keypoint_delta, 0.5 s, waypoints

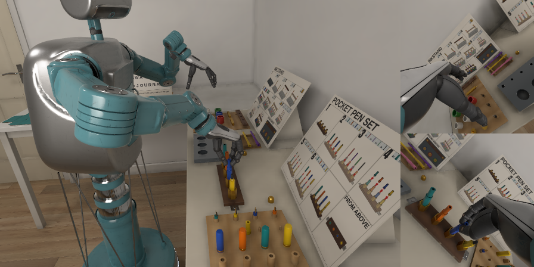R 60 396 687, 5 100 1, 98 -5 17, 2, tips 15 37 124, 24 53 125, 7 56 126. L -15 267 1147, 0 100 0, -100 0 -3, 96, tips 15 12 123, 21 -106 124, 4 -106 125. Base. Camera 492, -3 40 92, 100 7 0

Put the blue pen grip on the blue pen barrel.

R506501508506499502485499467t501508497i498497500m499494498 L500500500 B500500500
